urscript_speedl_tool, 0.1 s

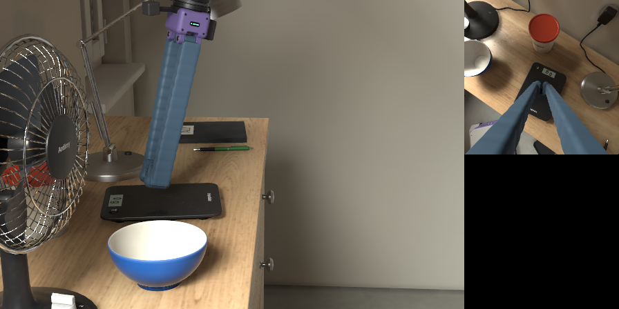R -145 468 1359, -22 97 -9, -38 0 92, 5. Camera 539, 0 30 95, 100 1 0

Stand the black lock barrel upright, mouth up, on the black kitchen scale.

speedl(in_tool([-0.005, -0.002, -0.019, 0.00, 0.51, 0.00]), a=5)
rq_move(249)
